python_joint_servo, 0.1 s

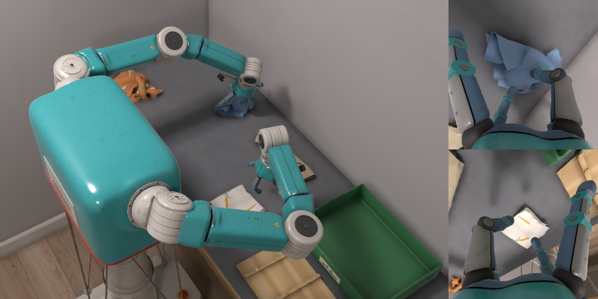R joints 63 47 -58 110 -103 96 71, 420 -177 137, 0 1 -100, -100 0 0, 44, tips 0 -29 123, 93 0 111, 0 29 123, -93 0 111. L joints 89 22 -112 45 -84 73 132, 609 241 68, 8 40 -91, -2 92 40, 34, tips 0 24 122, 96 0 108, 0 -24 123, -95 0 110. Torso joints 434. Base. Camera -270 -937 1484, 37 53 -76, 83 -55 2
right.servo_j([1.097, 0.827, -1.015, 1.928, -1.798, 1.671, 1.246])
right.gripper.move(0.044)
right.move_thumb(0.000, -0.029, 0.123)
right.move_index(0.093, 0.000, 0.111)
right.move_middle(0.000, 0.029, 0.123)
right.move_ring(-0.093, 0.000, 0.111)
left.servo_j([1.551, 0.378, -1.954, 0.787, -1.469, 1.280, 2.312])
left.gripper.move(0.034)
left.move_thumb(0.000, 0.024, 0.122)
left.move_index(0.096, 0.000, 0.108)
left.move_middle(0.000, -0.024, 0.123)
left.move_ring(-0.095, 0.000, 0.110)
torso.move(0.434)
base.move(0.000, 0.000, 0.000)

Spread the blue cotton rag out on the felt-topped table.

right.move_index(0.096, 0.000, 0.108)
right.move_ring(-0.096, 0.000, 0.108)
left.servo_j([1.527, 0.344, -1.967, 0.741, -1.483, 1.274, 2.310])
left.move_thumb(0.000, 0.023, 0.123)
left.move_ring(-0.097, 0.000, 0.108)
